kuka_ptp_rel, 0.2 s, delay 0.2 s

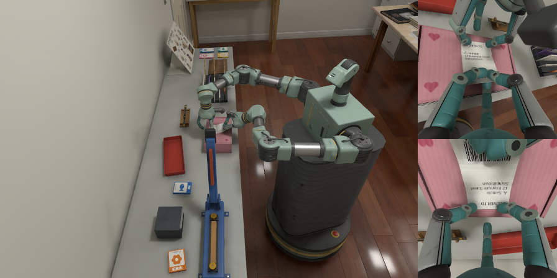R joints 96 44 -92 77 -123 113 133, 576 -323 92, 0 0 -100, 72 69 0, 43, tips 0 -30 146, 25 15 146, -26 15 146. L joints 91 -12 -97 95 -162 76 27, 476 -294 109, 56 -55 -62, 3 -73 68, 0, tips 0 6 146, 9 -3 147, -8 -6 146. Torso joints 263. Base. Camera 780 880 1175, -12 -71 -69, -97 23 -7

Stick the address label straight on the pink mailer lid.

R: GRIP(43.7)
R: SET_index({index_x 1.0, index_y 0.2, index_z -0.1})
L: PTP_REL {A1 0.26, A2 0.04, A3 0.18, A4 0.12, A5 0.24, A6 0.13, A7 -0.10}
L: GRIP(6.8)
L: SET_thumb({thumb_x 0.0, thumb_y 4.6, thumb_z 0.1})
L: SET_index({index_x 2.4, index_y -2.4, index_z 0.3})
L: SET_middle({middle_x -3.2, middle_y -2.0, middle_z 0.3})
